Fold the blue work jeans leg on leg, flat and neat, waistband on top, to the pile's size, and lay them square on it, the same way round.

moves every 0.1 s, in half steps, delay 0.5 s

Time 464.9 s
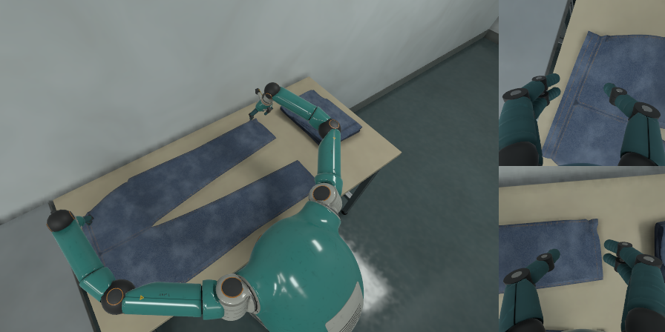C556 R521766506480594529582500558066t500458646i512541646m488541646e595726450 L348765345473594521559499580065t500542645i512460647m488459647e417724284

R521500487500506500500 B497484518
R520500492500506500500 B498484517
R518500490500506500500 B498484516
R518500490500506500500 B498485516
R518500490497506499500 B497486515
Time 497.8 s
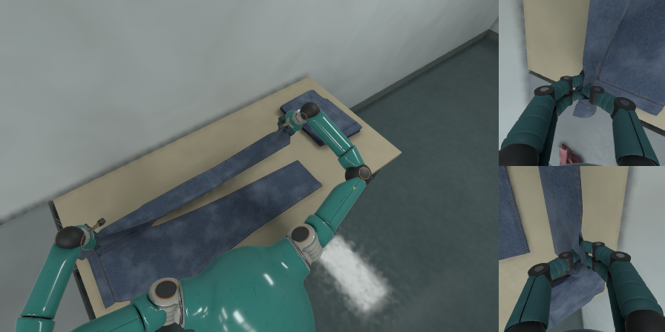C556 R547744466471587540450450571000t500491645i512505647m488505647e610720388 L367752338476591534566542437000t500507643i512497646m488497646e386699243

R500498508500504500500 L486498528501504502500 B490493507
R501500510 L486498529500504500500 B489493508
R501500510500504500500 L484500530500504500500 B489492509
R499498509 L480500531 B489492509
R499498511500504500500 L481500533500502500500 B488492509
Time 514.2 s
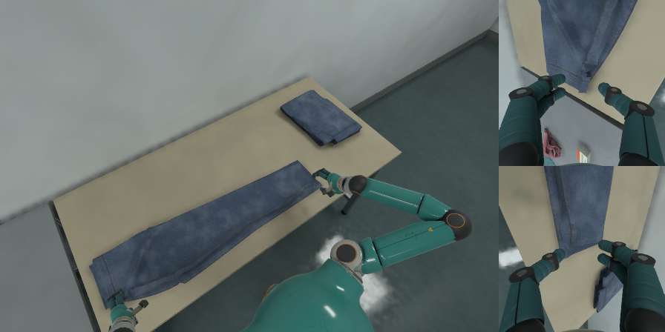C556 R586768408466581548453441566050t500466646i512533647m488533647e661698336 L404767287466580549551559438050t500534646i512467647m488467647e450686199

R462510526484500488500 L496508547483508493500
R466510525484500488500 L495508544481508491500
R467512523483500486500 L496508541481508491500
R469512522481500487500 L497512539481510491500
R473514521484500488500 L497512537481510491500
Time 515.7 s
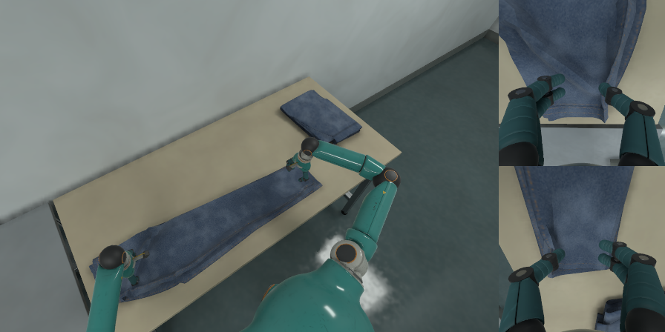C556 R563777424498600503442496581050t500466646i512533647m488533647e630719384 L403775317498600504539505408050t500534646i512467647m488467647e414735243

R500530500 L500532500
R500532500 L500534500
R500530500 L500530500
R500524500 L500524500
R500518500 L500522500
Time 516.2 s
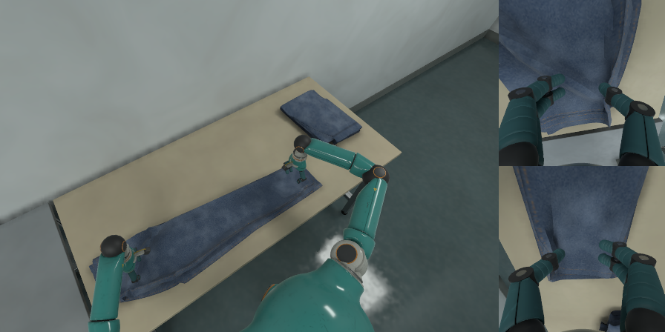C556 R562783424502600497442503582050t500466646i512533647m488533647e626721387 L404781318501600497535496406050t500534646i512467647m488467647e414735247

R500516500 L500518500
R500512500 L500512500
L500506500
hold
hold
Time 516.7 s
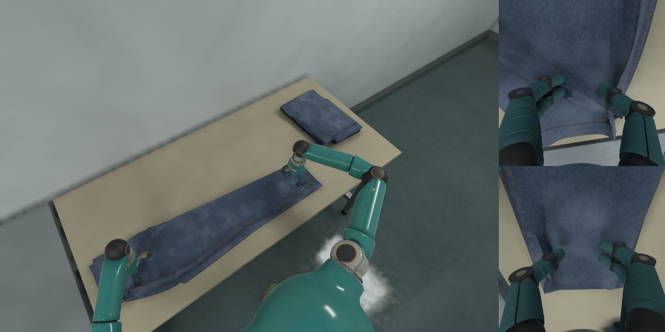C556 R562790424502600497442503582050t500466646i512533647m488533647e626724387 L403789318501600497535497406050t500534646i512467647m488467647e414738246

R501502497t500496500i500504500m500504500 L501502497t500504500i500496500m500496500
R503504497t500488500i500512500m500513500 L503502495t500512500i500487500m500486500
R503504495499500498500t500480500i500521500m500522500 L503500495t500520500i500480500m500475499
R503502495t500476500i500531499m500533498 L503500495t500523500i500474500m500465497
R503502495t500477500i500535497m500535496 L503500495t500522500i500477500m500463495
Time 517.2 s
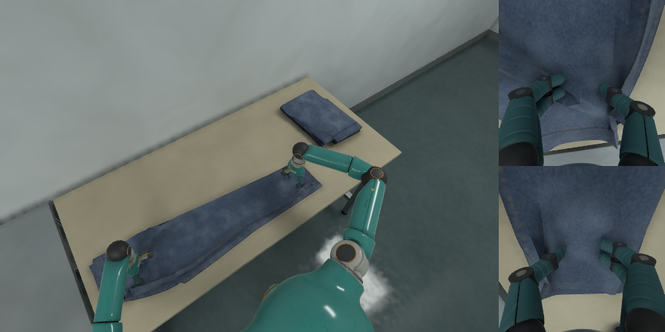C556 R562792424501600497442503582050t500466646i512533647m488533647e626724387 L403791318501600497535497406050t500534646i512467647m488467647e415739246

R505502496t500483499i500530495m500530494 L503500495t500516499i500485499m500470494
R505502494t500486498i500520495m500520495 L500500494t500512499m500482495
R505500494t500490497m500505499 L502500493t500508498i500496499m500499500
R503500495t500496499i500494502m500498502 L502500493t500506498i500498499m500513504
R503500495t500501501i500487504m500492503 L503500495t500500499i500499500m500516505
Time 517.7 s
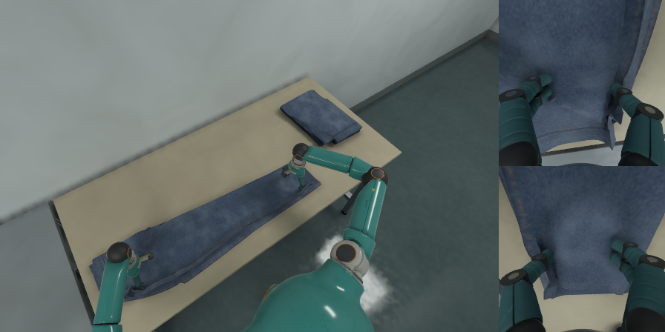C556 R563793423502600498442503582103t500443646i512562647m488563646e627724387 L404791316501600497535497406103t500558646i512441648m488434645e415739244

R505500494t500507502i500491504m500492504 L503500495t500498501
R505500494t500515503i500490505m500487505 L502498493t500497501m500506502
R505500494t500523503i500486505m500482506 L502498493t500497502i500503501m500504502
R503500495t500531501i500476505m500475505 L502500493t500494502i500506501m500506502
R505502494t500530499i500475504m500475504 L503500495t500490502i500509501m500508502
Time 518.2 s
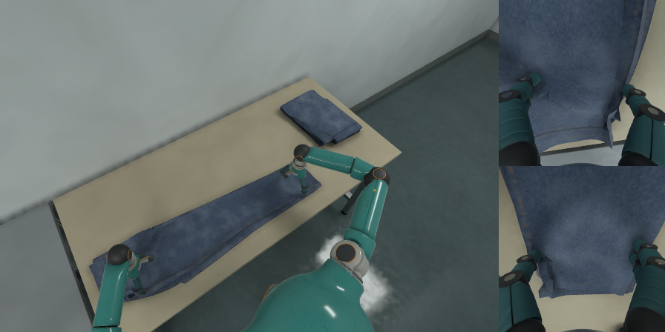C556 R564793422502600497442503582126t500430645i512572645m488576644e628724386 L405791314501600497535497406121t500570644i512433646m488430645e415738243

Rt500519498i500482502 L503500495t500491502i500508502m500508502
R506504494t500504499i500492500m500491500 L503500495i500505501m500505501
R506506494t500492500i500501499m500500499 L503500495t500499500i500501500m500502500
R506506494t500487500i500505498m500505498 L503500495t500502499i500499499m500499499
R506506494t500489499i500505497m500505497 L503500495m500499499
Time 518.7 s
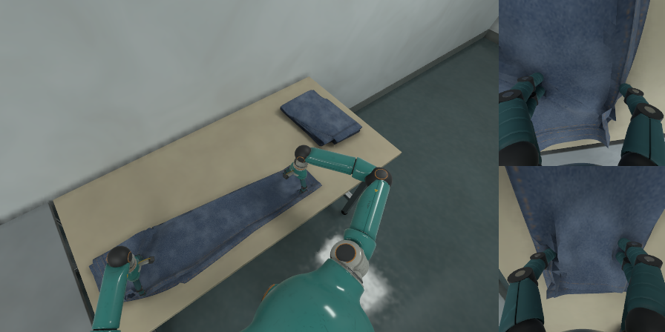C556 R565792420502600498442503582076t500461648i512555651m488554651e629723385 L405791313501600497535497406109t500563647i512438647m488436648e415737241

R506504494 L502500493t500502499m500500499
R505504494i500500498m500501498 L502500493t500501499i500500499
R505502494t500500499i500498499m500498499 L503500495t500505498i500494499m500496499
R505502496t500500499m500498499 L503500495t500507499i500492499m500494499
R503502497t500499500i500499500
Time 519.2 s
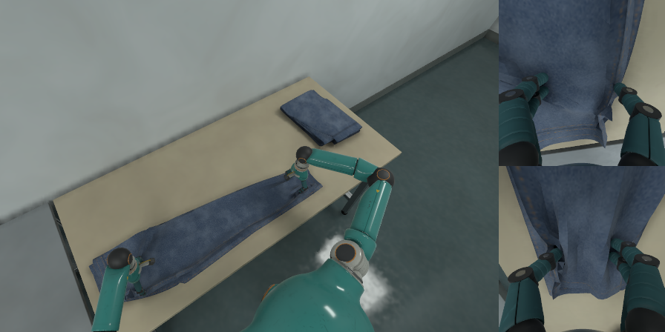C556 R566792419502600498442503581078t500457647i512553649m488552649e631722384 L406791311501600497535497406102t500560647i512442648m488439648e415737239

Rt500498500m500500499
Rt500498500 Li500499500m500499500
Rt500498500
Ri500500499
Rm500500501
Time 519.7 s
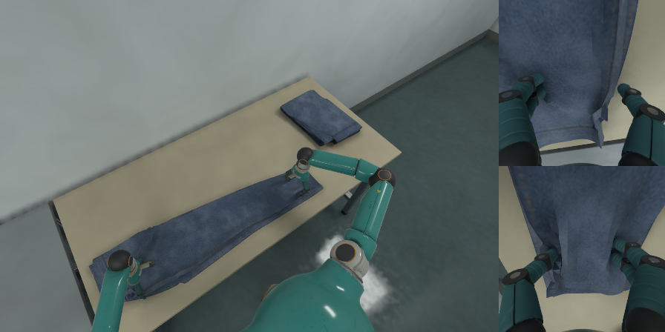C556 R567793418502600497442503582082t500454646i512554647m488553647e632722384 L406791310501600497535497406116t500567646i512434647m488435646e415736238

Rt500499500
R500500500t500499500m500501500 L500498500t500495500i500504500m500505500
R500496500t500493502i500504502m500505501 L500492500t500487500i500512500m500512500
R500492500t500481502i500512502m500513501 L500486500i500512500m500512500
R501488502t500477500i500512501m500517500 L500478500t500491500i500512500m500512500
R500484500t500480498i500513499m500514499 L500472500t500495500i500512500m500512500
R500480500t500488498 L500464500t500496500i500512500m500512500
R500478500 L500460500500498500500t500495500i500512500m500512500
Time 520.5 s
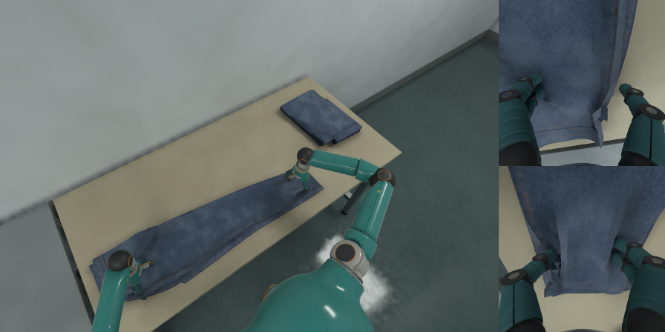C556 R567792418502600497442504582092t500449647i512558647m488557647e632722384 L406790310501600497535497406101t500560646i512441647m488441647e415736238

R500474500 L500458500500494500500t500493500i500512500m500512500
R500470500i500501500 L503460501500488500500t500491500i500505500m500505500
R500468500 L508462506500478500500t500491500i500505500m500505500
R500470500 L516464512500470500500t500491500i500503500m500503500
R500470500 L526464517502468499500t500495500
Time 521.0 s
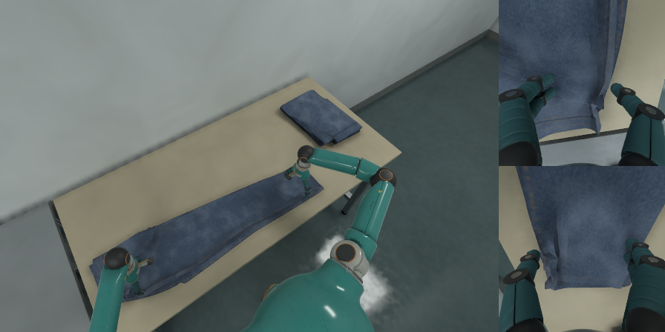C556 R567788418502600497442504582126t500425646i512573647m488574646e632720383 L406782310501600497535497407078t500552646i512456647m488457646e415733238

R500470500 L534466521502468499500t500493499i500507499m500507499
R498470501 L541468525501466502500t500497500i500501500m500501500e499488523
R497472503 L546470528501466502500t500492499i500505499m500505499e500476527
R497472503501500502500 L549472529500468500500t500499500i500498500m500498500e501480529
R497470503 L551474530502468499500e502478533
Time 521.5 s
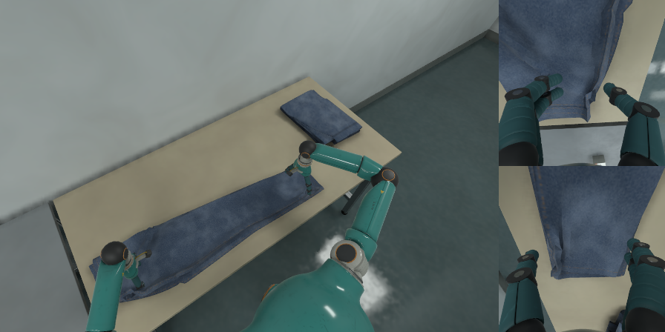C556 R567780418502600497442503582126t500424646i512574647m488574646e632718383 L410771312501600498555497416058t500540646i512464647m488465647e415730241

R497472503 L551480530502468499500m500497501e502482535
R497472503 L551482530502466499500e503486537
R495470504 L548486527500466500500e504484532
R494470506502500499500 L548490525500468500500e503478530
R494472506e492494502 L546492526502468499500
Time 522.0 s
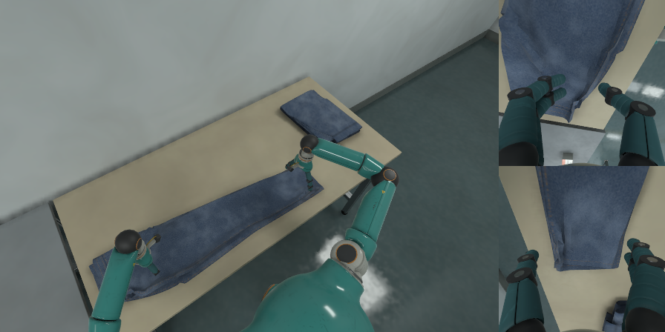C556 R567771418501600498442503582126t500424646i512574647m488574646e632717383 L423763319501600499578499437050t500535645i512467646m488467646e415725249

R495472506 L543496524500468500500
R494468508501500502500 L543494524500468500500
R492474509 L543498524500468500500
R492472509 L545496524500470500500
R492472509 L545496524502470499500
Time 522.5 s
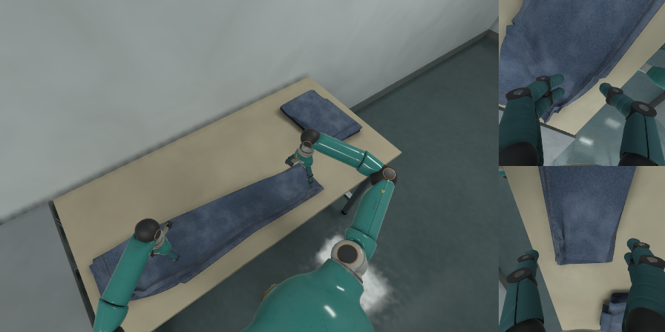C556 R565763420501600498442502582126t500424646i512574647m488574646e630716384 L437759327500600500594500467053t500535645i512466646m488466647e416721258

R490472509 L545496524501468497500e510486532
R490472509 L546496526499468498500e513476534
R490472509503500501500 L548496525500468500500e514482538
R490472509 L548498525500468500500e514488540
R490472509 L547500523500468500500
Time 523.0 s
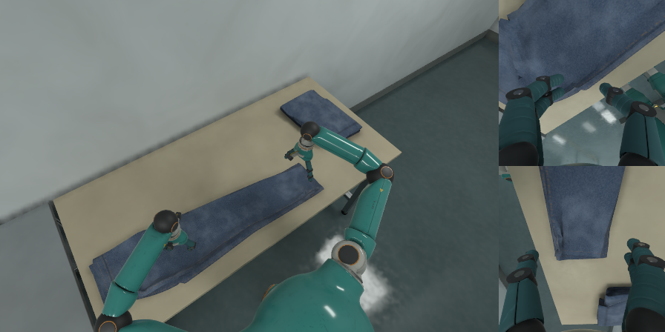C556 R563755422501600498442502582126t500424646i512574647m488574646e626715385 L448759333500600500600500493053t500535645i512466646m488466647e418720268

R489472512 L548498525500470500500
R487474512 L548498525499470498500
R487472512 L548498525499470498500
R488476510 L544498522502470499500
R490478509 L539500519502474499500
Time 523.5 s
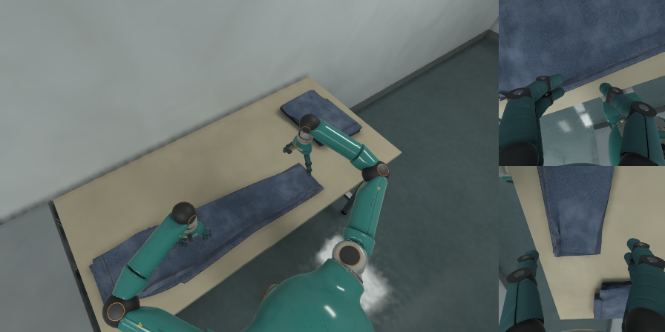C556 R561747424500600499442501582126t500424646i512574647m488574646e622713387 L461758340500600500597500523053t500535645i512466646m488466647e423716278

R492482509 L534500517500480500500
R492486509e489490499 L529500514500484500500
R494490506e491488499 L520500511500486500500
R497490503e497490497 L514500506500490500500
Re499494498 L508498504
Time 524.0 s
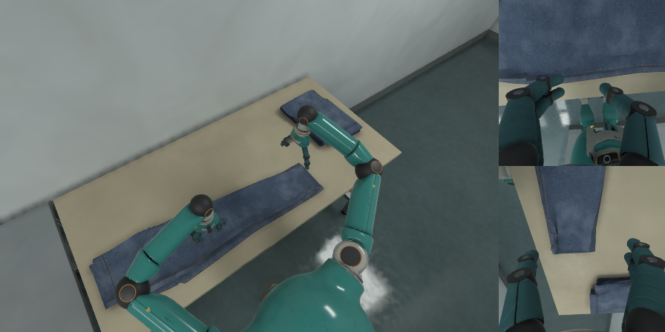C556 R558741427500600499442501582126t500424646i512574647m488574646e615712389 L473757346500600500587500549053t500535645i512466646m488466647e428715288

hold
hold
R498500501
hold
B501498500
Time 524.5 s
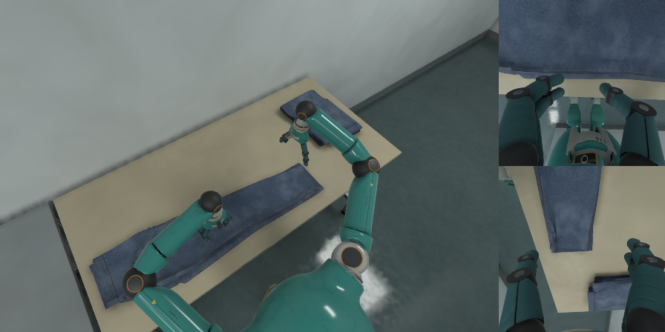C556 R556738429500600500442500582126t500424646i512574647m488574646e613709389 L478757349500600500581500558053t500535645i512466646m488466647e431714293

B503494500
R501502502501500502500 B504490500
B506486500
B508482500
B509478500
B510475499
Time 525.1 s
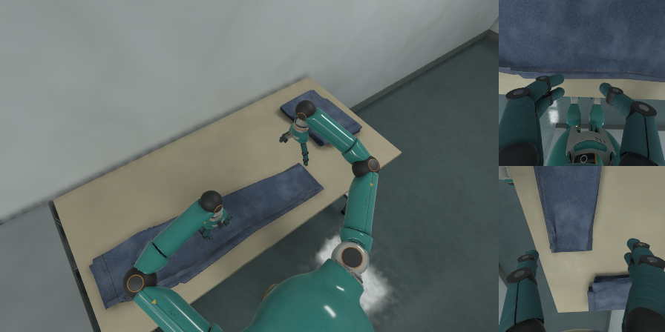C556 R556737430500600500442500582126t500424646i512574647m488574646e613709390 L479757349500600500582500558053t500535645i512466646m488466647e432714294

B512472499
B513470500
B514468500
B515466499
L502500499 B516464499
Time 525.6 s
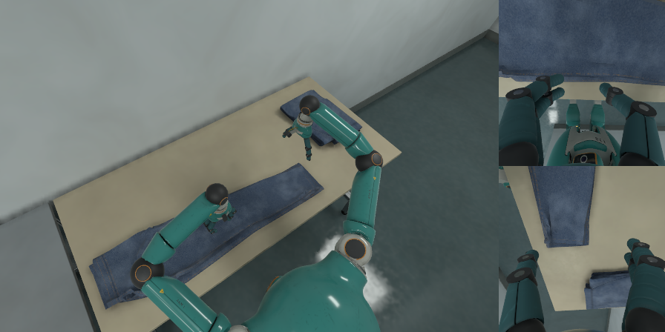C556 R562738438500600500442500582126t500424646i512574647m488574646e620709400 L484757358500600500582500558053t500535645i512466646m488466647e438714303

B516462500
B516462500
B516462500
B516462499
R500500500 B515463499
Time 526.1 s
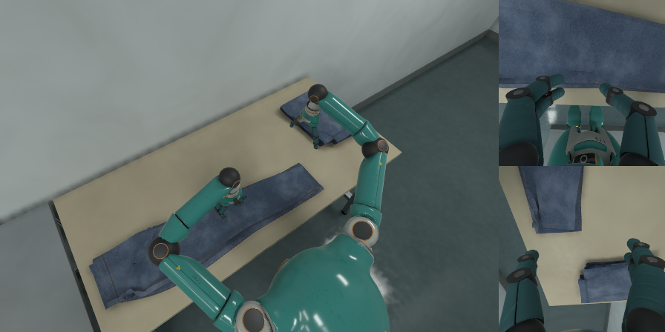C556 R572738454500600500442500582126t500424646i512574647m488574646e630709417 L494757374500600500582500558053t500535645i512466646m488466647e448714321

B515465499
B515466500
B514468500
B512471500
B511474500
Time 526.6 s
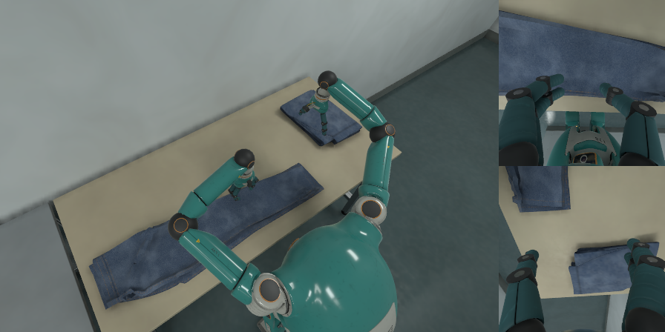C556 R584738474500600500442500582126t500424646i512574647m488574646e642709436 L506757394500600500582500558053t500535645i512466646m488466647e460714340

B510477500
B509480499
B507484499
B505488500
B503492500
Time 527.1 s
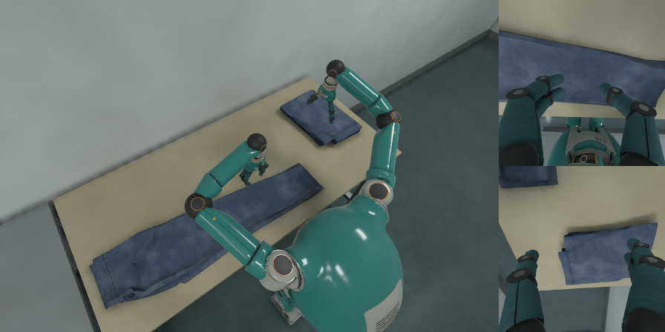C556 R595738491500600500443500582126t500424646i512574647m488574646e652709451 L517757411500600500582500557053t500535645i512466646m488466647e469714356

B502495500
hold
hold
hold
B498500498
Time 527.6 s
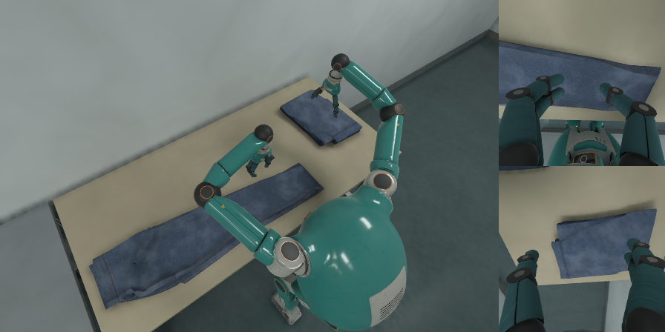C556 R600738499500600500443500582126t500424646i512574647m488574646e657709459 L522757419500600500582500557053t500535645i512466646m488466647e474714364

B490501488
B476502471
B466503458
B464503457
B473503469
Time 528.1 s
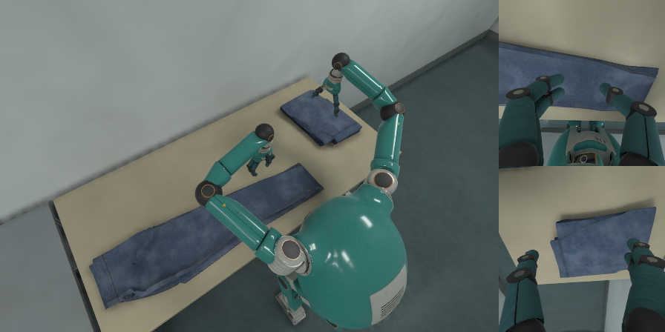C556 R600738499500600500443500582126t500424646i512574647m488574646e657709459 L522757419500600500582500557053t500535645i512466646m488466647e475714364

B489501487
hold
hold
hold
hold
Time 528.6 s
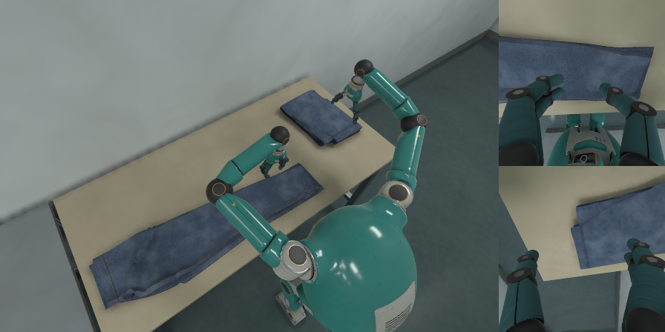C556 R630737483499600501454499589126t500424646i512574647m488574646e680709437 L542757414499600500589500546053t500535645i512466646m488466647e487714366

hold
hold
hold
hold
Rt500501500i500499500m500499500 Lt500501500i500499500m500499499
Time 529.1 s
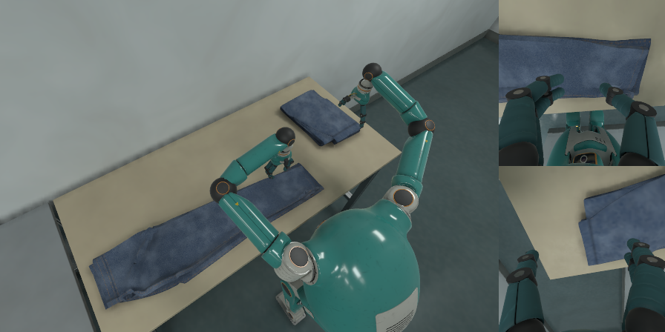C556 R629738484500600500454500589126t500424646i512574647m488574646e680709437 L541757415500600500589500546053t500535645i512466646m488466647e487714366

R496502495500496500500t500510500i500491500m500490500 L503500503t500503500i500496500m500497499
R495504489500492500500t500512500i500488500m500488500 L506500506m500497500
R493506483500488500500t500511500i500489500m500488500 L509502510500498500500
R492508480500484500500t500508499i500490499m500489499 L510502512
R488510476500480500500t500507500i500489500m500489500 L512502513500498500500
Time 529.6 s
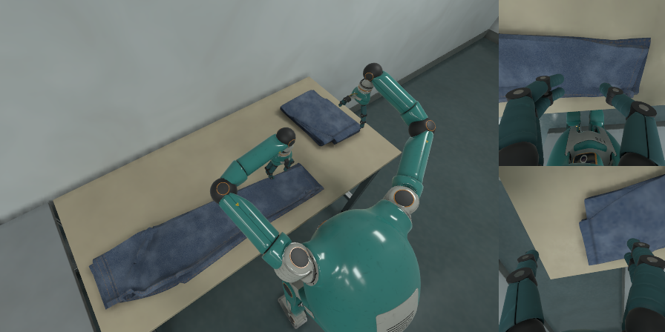C556 R629738484500600500454500589126t500424646i512574647m488574646e680709437 L541757415500600500589500546053t500535645i512466646m488466647e487714366

R485512471501476502500t500506500i500489500m500488500 L517502516499498503500
R483516465501472502500t500506500i500488500m500487500 L519504519499496503500
R482518462498470501500t500507500i500489500m500488500 L521506521
R479520458498466501500t500508500i500489500m500489500 L522506523500496500500
R478520457501464502500t500508500i500495500m500495500 L522506523500496500500
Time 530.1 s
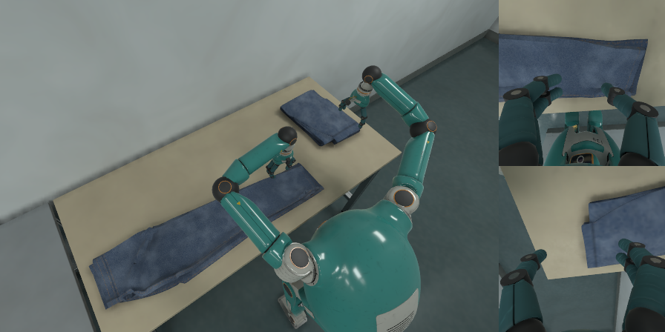C556 R627739480500600500445500583102t500439646i512558647m488557646e682710436 L543758417500600500588500547059t500538645i512462646m488463647e489714369

R479522458501464502500t500509500i500495500m500496500 L524508522501496502500
R479522458500464500500t500509500i500496500 L524510522501496502500
R477524459498464501500t500499500i500499500m500499500 L521512521500496500500
R477524459499464503500t500506499i500492499m500492499 L519512521500496500500
R477524459501464502500t500503500i500499500m500499500 L519512519499496503500
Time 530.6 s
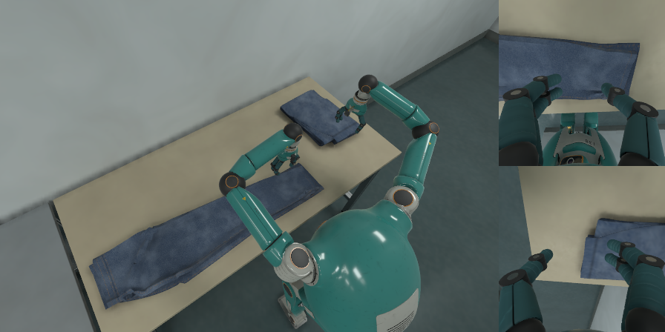C556 R622744470499600500423499564075t500449646i512542647m488540647e685712435 L549759423499600499587502550059t500538645i512462646m488462647e496715375

R479524458500464500500e496498501 L520512519499496503500
R477524459498464501500t500503500e493502504 L520514519500496500500
R477524461499464503500e495504504 L519514519500496500500
R477528461501464502500e493506504 L518514517501496502500
R478528463501466502500e488512508 L519516515501496502500
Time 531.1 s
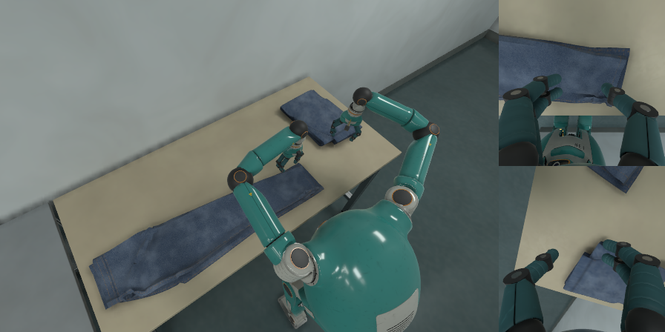C556 R615751458498600500405498531059t500459646i512536646m488535646e686714435 L555762429497600498584503553059t500538645i512462646m488462647e503716380

R478526463500468500500e486514510 L517514516500496500500
R476526463499472503500e488508508 L515514516500496500500
R476530463499476503500 L515518516
R476530463501480502500 L517518514501498502500
R476530463501480502500 L515516514
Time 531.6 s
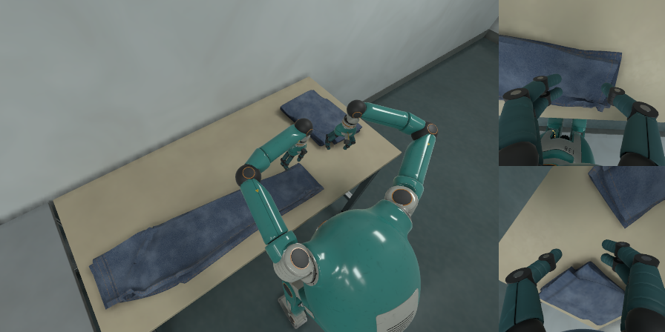C556 R609758447497600499400497498059t500461646i512538647m488537646e684715437 L560766434496600497582505557059t500538645i512462646m488462647e510718384

R479530465499480503500 L515518514
R479532465499480503500 L514522512498500501500
R477532467501480502500 L514524512
R477534465501480502500 L514526512
R477534467499480503500 L512526511
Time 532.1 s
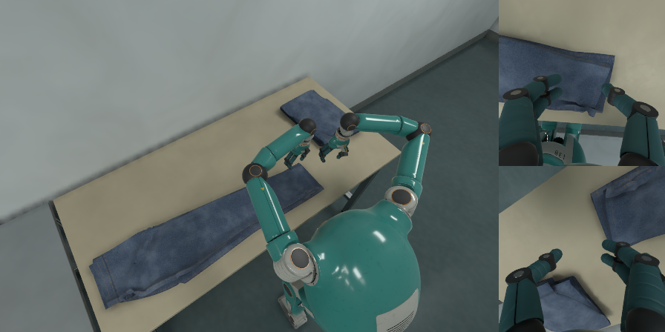C556 R603765438496600498403496477059t500461646i512538647m488537646e679718439 L564770437495600497581505559059t500538645i512462646m488462647e516719386

R478532469499482503500 L511526509
R478530471501484502500 L511526509
R482528474500484500500 L509524508
R485526478500486500500 L508520506
R486522481501488502500 L506518506
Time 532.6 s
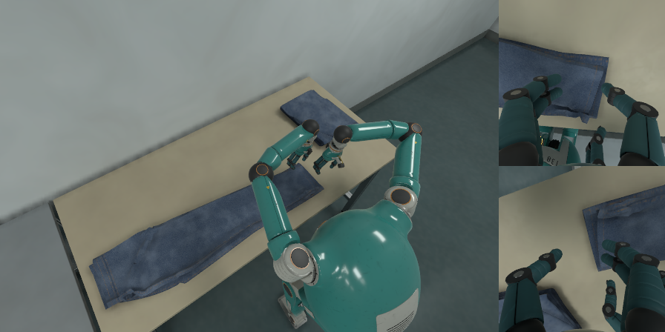C556 R597774428495600497409495459059t500461646i512538647m488537646e673723442 L568776441495600496581506559059t500538645i512462646m488462647e521723389

R489518485501490502500 L506516505
R492514488500492500500 L505512503499500503500
R493510492498494501500 L503508503
R497506497 L501504502500500500500
hold
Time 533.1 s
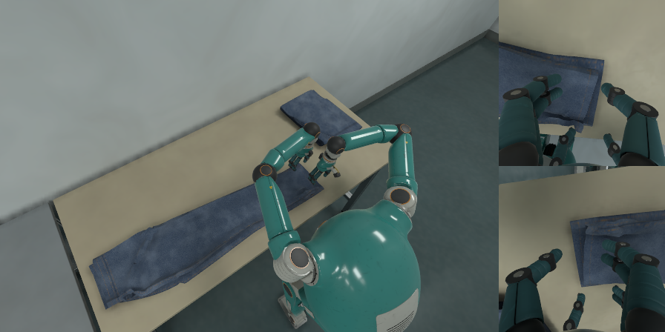C556 R592782421495600496416494446059t500461646i512538647m488537646e667728445 L571783443495600496581506559059t500538645i512462646m488462647e524726390

hold
hold
R500504500 L500502500
R498508501 L502508499
R499514503 L502514499
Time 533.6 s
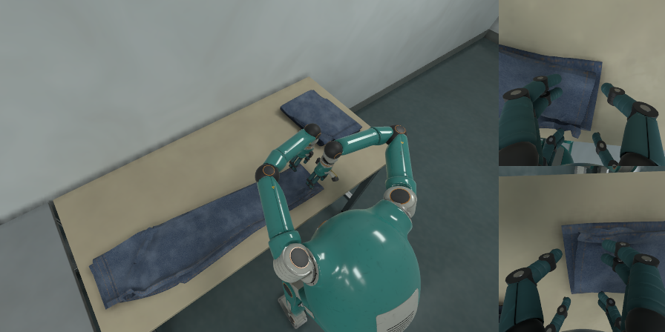C556 R590785419494600495420493441059t500461646i512538647m488537646e665730445 L572785444494600496581507559059t500538645i512462646m488462647e526727390

R499518504 L502518499
R499522503 L502520499
R499524503 L503522497
R499522503e500504500 L501520497
R499520503 L501518497
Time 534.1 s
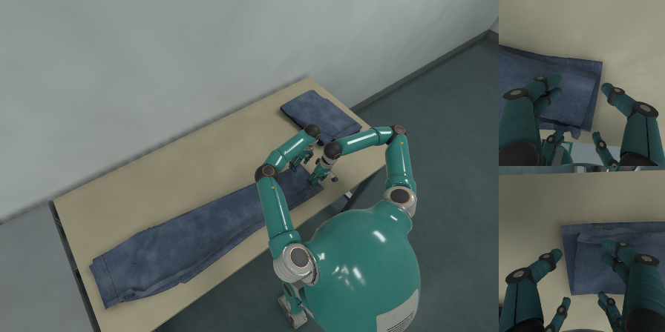C556 R590787419495600495420493441059t500461646i512538647m488537646e665731445 L572787444494600496581507559059t500538645i512462646m488462647e526728390

R499516503 L502514499
R500512500 L502512499
R500508500 Li500500501
R500508500500500500500 Lt500501500
Rm500501500 Li500501501
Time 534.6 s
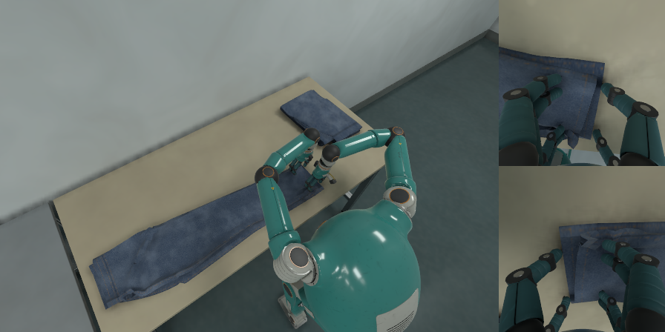C556 R589793420494600495420493441059t500461646i512538647m488537646e665733445 L572793443494600496581507559059t500538645i512462646m488462647e526731390

hold
Rt500504500i500496500m500496500 Lt500496500i500504500m500504500
R498506501t500505500i500495500m500495500 L497504499t500495500i500505500m500505500
R497506499 L495504497
R495506497t500505500i500495500m500495500 L495504497t500495500i500505500m500505500
R494504495t500505500i500495500m500495500 L495504497t500495500i500505500m500505500
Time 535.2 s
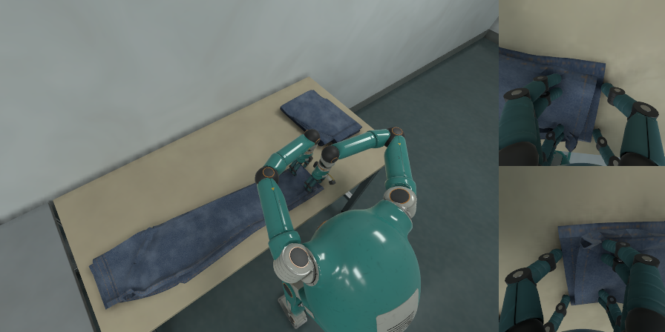C556 R589794420495600496419494441059t500461645i512538647m488537646e664734445 L572793443494600496581507559059t500538645i512462647m488462647e526732390

R495504497t500505500i500495500m500495500 L495504497i500505500m500505500
R497506497t500505500i500495500m500495500 L495504497t500495500i500505500m500505500
R497504497t500505500i500495500m500495500 L495504497t500495500i500505500m500505500
R494504495t500505500i500495500m500495500 L495506497t500495500i500505500m500505500
R494504495t500505500i500495500m500495500 L495506497t500495500i500505500m500505500
R497504497t500505500i500495500m500495500 L495504497t500495500i500505500m500505500
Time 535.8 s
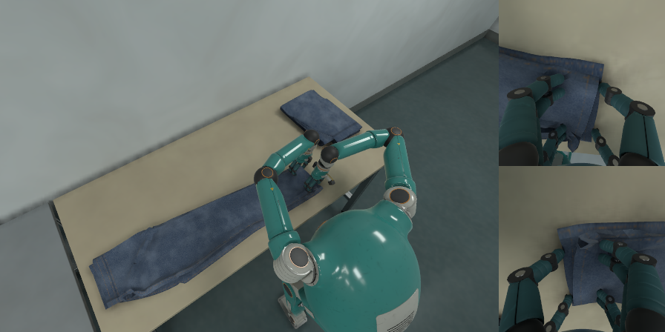C556 R588793420494600496420493441048t500467645i512532647m488531647e663734446 L571793442494600496581507559046t500531645i512468647m488468646e524731390

R497504497t500505500i500496500m500495500 L495504497t500495500i500505500m500505500
R497504497t500505500i500496500m500495500 L495506497t500495500i500505500m500505500
R497504497t500505500i500496500m500495500 L495506497t500495500i500505500
R497504497t500505500i500496500m500495500 L495504497t500495500m500504500
R495504497t500505500i500496501m500495500 L495504497t500495500i500504500m500504500
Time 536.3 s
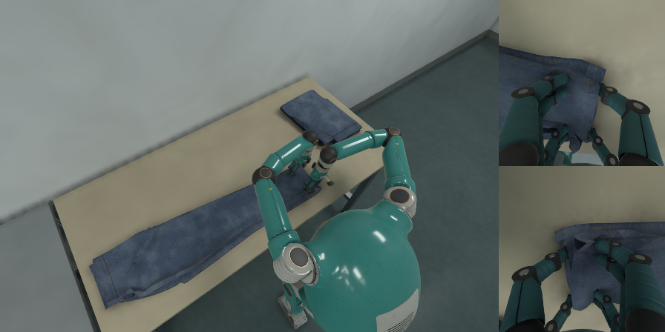C556 R587794419494600496420493441037t500472645i512526646m488525647e662734446 L570793441494600496581507559035t500526645i512473646m488473646e523731390

R495504497t500505500i500496501m500495500 L495506497t500495500i500504500m500504500
R497504497t500505500i500497501m500495500 L495506497t500495500i500504501m500504501
R497504497t500505500i500496500m500495500 L495504497t500495500i500504501m500504501
R497504497t500505500i500496500m500495500 L495504497t500495500i500504501m500504501
R497506497t500505500i500496500m500495500 L494506495t500495500i500505500m500505500
